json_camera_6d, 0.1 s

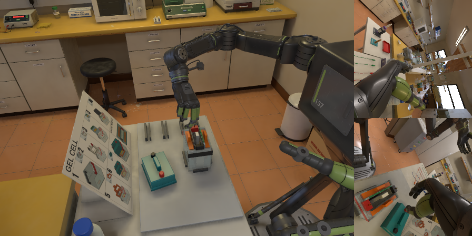R 30 12 873, -18 86 48, 54 49 -69, 27, tips 16 26 125, 23 67 125, 6 67 126, -10 40 66, -21 40 59. L 146 92 327, -97 -22 6, 22 -83 51, 96, tips 15 12 123, 21 -106 124, 4 -106 125, -13 -107 122, -28 -104 102. Base. Camera 1586, -4 -78 -62
{"right": {"position": [0.030, 0.012, 0.873], "rotation": [0.824, -0.137, 0.549, 0.538, 0.491, -0.685], "gripper": 0.027, "thumb": [0.016, 0.026, 0.125], "index": [0.023, 0.067, 0.125], "middle": [0.006, 0.067, 0.126], "ring": [-0.010, 0.040, 0.066], "little": [-0.021, 0.040, 0.059]}, "left": {"position": [0.146, 0.092, 0.327], "rotation": [0.064, -0.508, -0.859, 0.216, -0.833, 0.509], "gripper": 0.096, "thumb": [0.015, 0.012, 0.123], "index": [0.021, -0.106, 0.124], "middle": [0.004, -0.106, 0.125], "ring": [-0.013, -0.107, 0.122], "little": [-0.028, -0.104, 0.102]}, "base": [0.000, 0.000, 0.000]}

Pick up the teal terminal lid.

{"right": {"position": [0.017, 0.022, 0.873], "rotation": [0.898, -0.046, 0.438, 0.392, 0.539, -0.746], "gripper": 0.027, "thumb": [0.015, 0.025, 0.125], "index": [0.023, 0.067, 0.125], "middle": [0.007, 0.068, 0.126], "ring": [-0.010, 0.040, 0.066], "little": [-0.021, 0.040, 0.059]}, "left": {"position": [0.146, 0.092, 0.327], "rotation": [0.065, -0.509, -0.859, 0.216, -0.833, 0.510], "gripper": 0.096, "thumb": [0.015, 0.012, 0.123], "index": [0.021, -0.106, 0.124], "middle": [0.004, -0.106, 0.125], "ring": [-0.013, -0.107, 0.122], "little": [-0.028, -0.104, 0.102]}, "base": [0.000, 0.000, 0.000]}
